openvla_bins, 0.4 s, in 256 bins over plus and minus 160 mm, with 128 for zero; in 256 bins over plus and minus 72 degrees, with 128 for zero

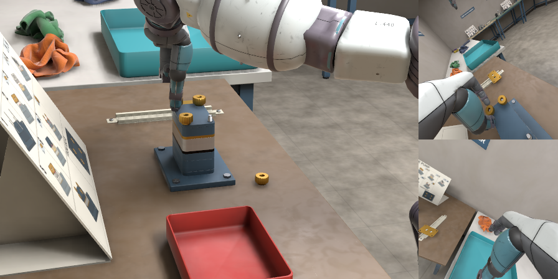R 56 -595 1699, -1 91 40, -99 4 -12, 119, tips 21 -14 152, 30 130 154, 6 130 155. L -64 -82 1303, -2 92 40, 10 40 -91, 16, tips 21 -33 153, 23 -83 155, 9 -55 92. Camera 585, 1 -92 -40

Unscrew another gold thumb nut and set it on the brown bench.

128 128 128 128 128 128 255 128 128 128 128 128 128 128 128 128 129 127 130 127 191 155 19 128 125 128 128 133 128 128 129 129
